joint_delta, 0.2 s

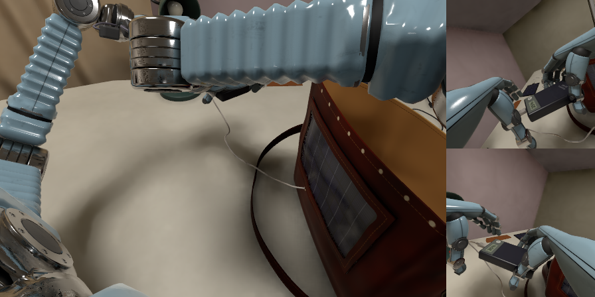R joints 117 0 -81 83 -130 90 -43, 469 305 246, 21 41 -89, 96 -24 11, 74, tips 13 41 128, 25 132 128, 6 130 128, -12 129 122, -27 128 106. L joints 14 62 32 98 90 -76 -10, 501 403 250, 13 -30 -95, -93 30 -22, 108, tips 16 -26 127, 25 -151 128, 6 -151 127, -11 -152 123, -27 -149 107. Torso joints 433. Camera 103 49 495, 59 42 -69, 58 -81 0

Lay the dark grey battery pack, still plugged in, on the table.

R500501500501500500501485t500512501i500487500m500492500r500496500l500500500 L528526465495520465524494t500496500i500504500m500505500r500505500l499504499
